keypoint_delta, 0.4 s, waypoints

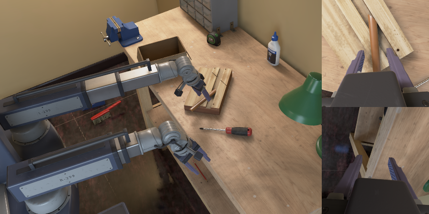R -13 1069 794, 37 92 11, 73 -36 58, 52. L 26 1070 1160, 27 93 26, 69 0 -73, 44. Camera 1138, -10 69 72, 99 15 0

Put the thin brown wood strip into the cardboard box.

R500510501 L500510500480501521518501481
